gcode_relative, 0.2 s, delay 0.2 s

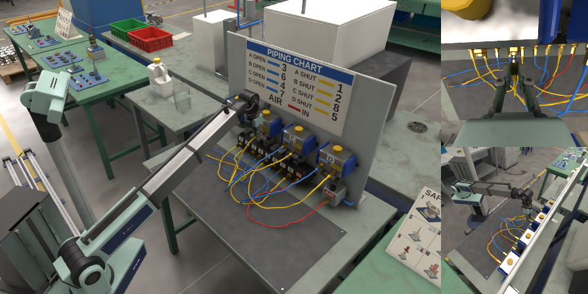R 496 800 229, 15 23 -96, 85 -53 0, 14. Base. Camera 750 -449 1125, -27 75 -61, 95 31 -4

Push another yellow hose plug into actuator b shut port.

G91 G1 X1.0 Y1.3 Z-0.2 A0.0 B0.0 C0.0 S0.0
